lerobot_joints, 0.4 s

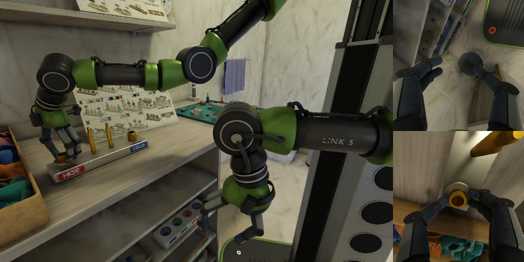R joints -34 45 50 -26 -65 -137, 677 135 62, -1 1 -100, -100 7 1, 36, tips 0 -27 144, 12 26 146, -12 26 146. L joints 0 -44 136 0 -110 0, 210 221 -28, 37 -1 -93, -93 0 -37, 60, tips 0 39 145, 12 -38 146, -12 -38 146. Torso joints 607. Base. Camera 190 518 314, 21 -91 -36, -98 -22 -2
{"right_j1.pos": -34.2, "right_j2.pos": 45.4, "right_j3.pos": 49.9, "right_j4.pos": -25.6, "right_j5.pos": -64.7, "right_j6.pos": -136.7, "right_grip.pos": 28, "right_thumb_x.pos": 0.0, "right_thumb_y.pos": -26.7, "right_thumb_z.pos": 144.3, "right_index_x.pos": 11.5, "right_index_y.pos": 26.2, "right_index_z.pos": 146.0, "right_middle_x.pos": -11.5, "right_middle_y.pos": 25.9, "right_middle_z.pos": 146.4, "left_j1.pos": 0.0, "left_j2.pos": -44.0, "left_j3.pos": 135.8, "left_j4.pos": 0.1, "left_j5.pos": -109.7, "left_j6.pos": -0.3, "left_grip.pos": 47, "left_thumb_x.pos": 0.0, "left_thumb_y.pos": 38.9, "left_thumb_z.pos": 145.2, "left_index_x.pos": 11.5, "left_index_y.pos": -37.8, "left_index_z.pos": 146.5, "left_middle_x.pos": -11.5, "left_middle_y.pos": -37.8, "left_middle_z.pos": 146.5, "t1.pos": 607.3, "forward.pos": 0.0, "left.pos": 0.0, "turn_left.pos": 0.0}

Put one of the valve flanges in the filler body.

{"right_j1.pos": -34.2, "right_j2.pos": 45.5, "right_j3.pos": 47.8, "right_j4.pos": -26.0, "right_j5.pos": -62.9, "right_j6.pos": -135.8, "right_grip.pos": 17, "right_thumb_x.pos": 0.0, "right_thumb_y.pos": -12.7, "right_thumb_z.pos": 140.3, "right_index_x.pos": 11.5, "right_index_y.pos": 14.3, "right_index_z.pos": 142.9, "right_middle_x.pos": -11.5, "right_middle_y.pos": 14.1, "right_middle_z.pos": 143.2, "left_j1.pos": 0.0, "left_j2.pos": -44.0, "left_j3.pos": 135.8, "left_j4.pos": 0.1, "left_j5.pos": -109.7, "left_j6.pos": -0.2, "left_grip.pos": 48, "left_thumb_x.pos": 0.0, "left_thumb_y.pos": 39.3, "left_thumb_z.pos": 145.1, "left_index_x.pos": 11.5, "left_index_y.pos": -38.6, "left_index_z.pos": 146.5, "left_middle_x.pos": -11.5, "left_middle_y.pos": -38.6, "left_middle_z.pos": 146.5, "t1.pos": 607.3, "forward.pos": 0.0, "left.pos": 0.1, "turn_left.pos": 0.0}
